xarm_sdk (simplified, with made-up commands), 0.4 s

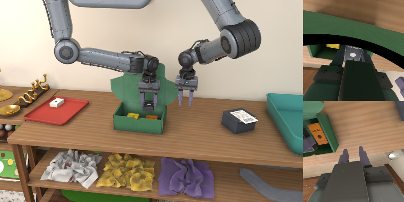R 126 -271 1023, 0 0 -100, 2 -100 0, 35. L 171 -96 974, 0 0 -100, 1 -100 0, 51. Base. Camera -966 -308 1544, 89 16 -43, 18 -98 1
right.set_servo_cartesian([126.4, -271.0, 1022.8, 179.8, -0.3, 0.9])
right.set_gripper_position(313)
left.set_servo_cartesian([171.3, -96.2, 974.4, 179.9, -0.1, 0.5])
left.set_gripper_position(462)
base.move(0.0, 0.0, 0.0)

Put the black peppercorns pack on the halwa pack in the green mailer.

right.set_servo_cartesian([126.2, -270.4, 1022.6, 179.9, -0.3, 0.9])
left.set_servo_cartesian([171.4, -104.6, 974.4, 179.8, 0.0, 0.4])
left.set_gripper_position(442)
base.move(0.1, 0.0, 0.0)
